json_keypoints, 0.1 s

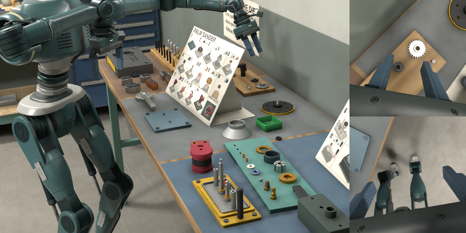R 392 -139 263, 0 0 -100, 0 -100 0, 110. L 581 569 154, 46 -6 -88, -13 -99 0, 46. Base. Camera 1572 -1472 832, -53 76 -39, 83 55 -6
{"right": {"points": [391.8, -138.7, 383.1, 391.9, -73.7, 263.1, 391.8, -203.7, 263.2]}, "left": {"points": [525.2, 575.4, 260.1, 576.6, 536.1, 153.9, 584.9, 601.2, 154.1]}, "base": [0.0, 0.0, 0.000]}

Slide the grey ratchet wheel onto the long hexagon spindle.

{"right": {"points": [392.3, -139.4, 382.9, 392.2, -74.4, 262.9, 392.2, -204.4, 262.8]}, "left": {"points": [525.6, 574.7, 260.4, 576.9, 535.5, 154.1, 585.3, 600.6, 154.4]}, "base": [-7.9, 9.2, -0.006]}
